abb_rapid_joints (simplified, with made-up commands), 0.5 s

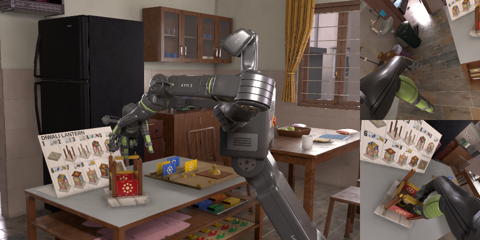R joints 94 -4 -101 72 67 -107 129, 527 11 209, 3 -4 -100, 55 -83 5, 8, tips 15 34 125, 24 57 126, 6 57 125, -10 43 56, -22 42 51. L joints 57 119 -46 135 96 -55 26, 314 400 325, 1 0 -100, -100 0 -1, 96, tips 15 12 123, 21 -106 124, 4 -106 125, -13 -107 122, -28 -104 102. Torso joints 449. Base. Camera -218 1554 574, 31 -94 -12, -95 -31 1
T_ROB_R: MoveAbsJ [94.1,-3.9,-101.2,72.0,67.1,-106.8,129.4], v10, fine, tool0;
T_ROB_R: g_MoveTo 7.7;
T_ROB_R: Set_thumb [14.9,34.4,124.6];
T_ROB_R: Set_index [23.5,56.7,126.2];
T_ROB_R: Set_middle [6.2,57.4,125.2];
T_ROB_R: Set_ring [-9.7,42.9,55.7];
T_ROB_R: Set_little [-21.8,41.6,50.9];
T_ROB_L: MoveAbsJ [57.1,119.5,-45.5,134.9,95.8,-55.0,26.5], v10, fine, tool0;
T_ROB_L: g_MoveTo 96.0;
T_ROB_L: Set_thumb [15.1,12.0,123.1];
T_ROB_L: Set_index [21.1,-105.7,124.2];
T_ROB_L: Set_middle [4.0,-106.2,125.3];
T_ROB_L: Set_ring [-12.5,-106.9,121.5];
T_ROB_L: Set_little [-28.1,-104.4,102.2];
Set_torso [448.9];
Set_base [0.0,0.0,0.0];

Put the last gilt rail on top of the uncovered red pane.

T_ROB_R: MoveAbsJ [92.4,-4.1,-101.3,71.8,65.3,-106.8,129.9], v30, fine, tool0;
T_ROB_R: g_MoveTo 0.0;
T_ROB_R: Set_thumb [15.9,44.2,121.6];
T_ROB_R: Set_index [22.3,50.5,124.2];
T_ROB_R: Set_middle [6.1,53.3,123.5];
T_ROB_R: Set_ring [-9.8,43.1,55.5];
T_ROB_R: Set_little [-21.4,41.6,51.0];
T_ROB_L: MoveAbsJ [57.1,119.5,-45.4,134.9,96.0,-55.1,26.4], v10, fine, tool0;
Set_base [-0.1,-0.1,0.0];
